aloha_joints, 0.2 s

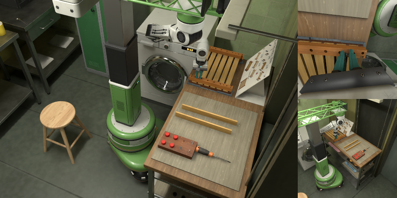R joints -153 65 126 131 -48 -83 -95, 378 201 941, 0 0 -100, -96 -28 0, 15. Torso joints 606. Base. Camera 673 -1287 2311, -28 62 -73, 91 40 -1
[-2.670, 1.132, 2.195, 2.290, -0.832, -1.452, -1.659, 0.16, 0.606, 0.000, 0.000, 0.000]

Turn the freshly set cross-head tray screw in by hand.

[-2.673, 1.128, 2.193, 2.289, -0.830, -1.456, -2.126, 0.16, 0.606, 0.000, 0.000, 0.000]
